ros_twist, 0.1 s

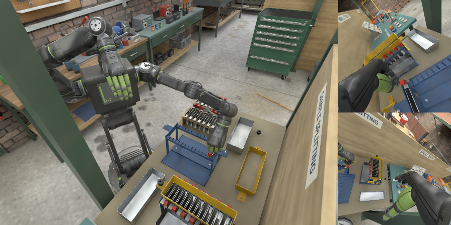R 427 10 625, 0 0 -100, 100 0 0, 96, tips 15 -12 123, 21 106 124, 4 106 125, -13 107 122, -28 104 102. L 609 330 248, 0 0 -100, -50 87 0, 0, tips 15 -40 124, 17 -51 125, 6 -44 69, -10 -41 61, -21 -40 56. Base. Camera 1046 -87 1024, -68 31 -67, 45 89 -5

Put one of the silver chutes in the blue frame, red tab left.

right_twist: {linear: {x: 0.000, y: 0.000, z: 0.000}, angular: {x: 0.00, y: 0.00, z: 0.00}}
right_gripper: {position: 0.096}
right_thumb: {thumb_x: 0.000, thumb_y: 0.000, thumb_z: 0.000}
right_index: {index_x: 0.000, index_y: 0.000, index_z: 0.000}
right_middle: {middle_x: 0.000, middle_y: 0.000, middle_z: 0.000}
right_ring: {ring_x: 0.000, ring_y: 0.000, ring_z: 0.000}
right_little: {little_x: 0.000, little_y: 0.000, little_z: 0.000}
left_twist: {linear: {x: -0.013, y: -0.005, z: -0.080}, angular: {x: -0.17, y: -0.09, z: -0.17}}
left_gripper: {position: 0.000}
left_thumb: {thumb_x: -0.008, thumb_y: 0.048, thumb_z: 0.005}
left_index: {index_x: -0.008, index_y: -0.055, index_z: 0.018}
left_middle: {middle_x: 0.000, middle_y: -0.001, middle_z: 0.014}
left_ring: {ring_x: 0.000, ring_y: 0.003, ring_z: 0.011}
left_little: {little_x: 0.000, little_y: 0.000, little_z: 0.013}
cmd_vel: {linear: {x: 0.000, y: 0.000}, angular: {z: 0.00}}
